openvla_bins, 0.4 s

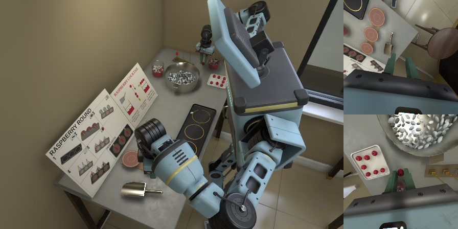R 207 -342 1681, -2 72 69, -91 -30 29, 19. L -64 196 890, -1 67 74, -1 74 -67, 27. Base. Camera 1970, 1 -68 -74

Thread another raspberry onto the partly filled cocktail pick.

76 71 130 126 129 129 39 128 128 128 128 128 128 63 128 128 128
